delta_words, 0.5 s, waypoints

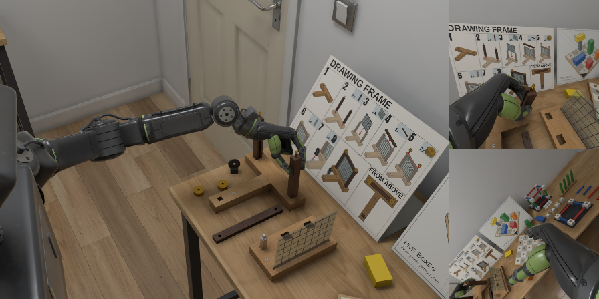R 167 703 342, 17 37 91, 92 26 -28, 96, tips 15 -12 123, 21 106 124, 4 106 125, -13 107 122, -28 104 102. L 164 910 928, 39 74 -54, -86 8 -51, 15, tips 15 -32 125, 24 -61 126, 7 -62 125, -10 -43 56, -22 -41 51. Base. Camera 1052, -1 68 74, 100 1 0

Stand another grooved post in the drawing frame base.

R right 0 tipaway 0 L right 3 down 4 away 11 tipnear 5 tipleft 1 close 14t503479493i498511497m499510496r500501501l501501501 B500500500
